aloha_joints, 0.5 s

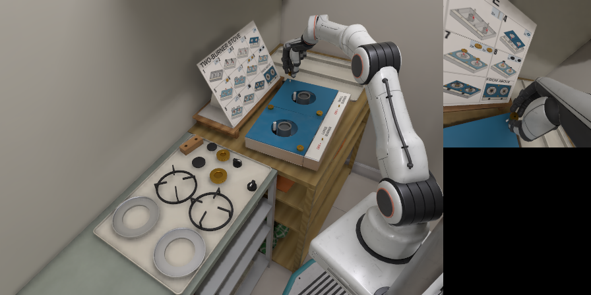R joints 28 48 59 0 43 -28, 806 -347 127, 0 0 -100, 95 -30 0, 16, tips 20 47 177, 34 85 178, 8 84 178, -15 61 79, -31 60 72. Torso joints 494. Base. Camera -77 595 942, 60 -36 -71, -58 -81 -8
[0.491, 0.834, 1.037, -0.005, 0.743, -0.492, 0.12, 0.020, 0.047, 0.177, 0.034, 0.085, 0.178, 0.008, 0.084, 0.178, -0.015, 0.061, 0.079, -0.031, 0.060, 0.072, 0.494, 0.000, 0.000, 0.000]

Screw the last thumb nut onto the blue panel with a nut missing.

[0.487, 0.830, 1.046, -0.004, 0.732, -0.487, 0.01, 0.021, 0.061, 0.174, 0.033, 0.077, 0.177, 0.009, 0.080, 0.176, -0.014, 0.061, 0.079, -0.031, 0.059, 0.073, 0.494, 0.000, 0.000, 0.000]
